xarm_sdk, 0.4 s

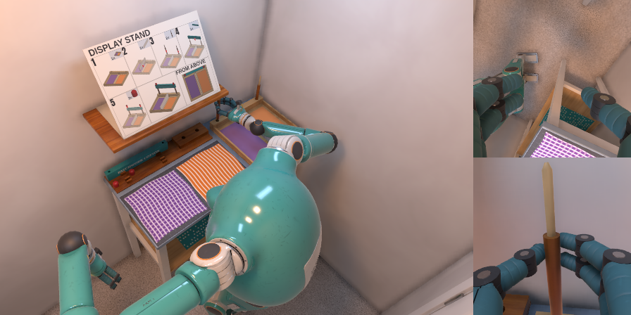R 407 -543 173, 96 -28 -4, -28 -96 1, 8, tips 0 -13 145, 12 12 146, -12 13 146. L 362 343 148, -14 -6 -99, 99 -1 -14, 60, tips 0 39 146, 12 -38 146, -12 -38 146. Base. Camera -100 565 1270, 21 -60 -77, -90 -42 8
right.set_servo_cartesian([406.9, -542.7, 172.8, 158.3, -87.7, 5.4])
right.set_gripper_position(57)
right.move_thumb(0.0, -12.9, 144.8)
right.move_index(11.5, 12.4, 146.4)
right.move_middle(-11.5, 13.0, 146.3)
left.set_servo_cartesian([362.2, 342.8, 147.8, -172.0, 3.3, 89.7])
left.set_gripper_position(404)
left.move_thumb(0.0, 39.1, 145.6)
left.move_index(11.5, -38.0, 146.4)
left.move_middle(-11.5, -38.0, 146.4)
base.move(0.0, 0.0, 0.0)

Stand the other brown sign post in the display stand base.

right.set_servo_cartesian([409.3, -545.1, 163.2, 167.0, -87.4, -3.3])
right.set_gripper_position(0)
right.move_thumb(0.0, 4.3, 136.7)
right.move_index(11.5, -1.3, 140.7)
right.move_middle(-11.5, -0.5, 140.9)
left.set_servo_cartesian([362.2, 342.5, 147.5, -172.0, 3.3, 89.7])
left.set_gripper_position(409)
left.move_thumb(0.0, 39.4, 145.6)
left.move_index(11.5, -38.4, 146.5)
left.move_middle(-11.5, -38.4, 146.5)
base.move(0.0, -0.1, 0.0)
